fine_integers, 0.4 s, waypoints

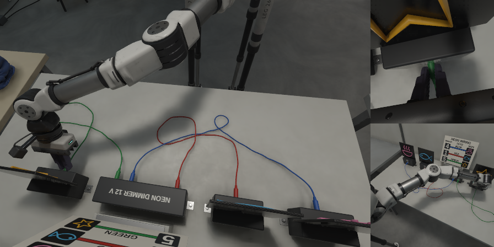R 839 -462 51, 47 1 -88, 2 -100 0, 11. Base. Camera 929 -28 626, -45 -12 -89, -15 99 -5
83935,-46179,5050,-30453,-257,-7629,1139,0,0,0

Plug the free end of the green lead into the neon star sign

83850,-46151,5054,-30441,-282,-7609,2938,-25,9,-1
